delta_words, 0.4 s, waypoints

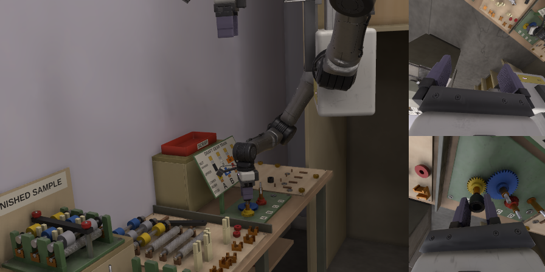R 121 663 1726, 0 100 0, -9 0 100, 29. L 59 27 1225, 0 100 0, 17 0 98, 94. Base. Camera 756, -2 23 97, 100 7 0

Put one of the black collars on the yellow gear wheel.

R left 1 down 30 tipaway 0 close 29 L right 0
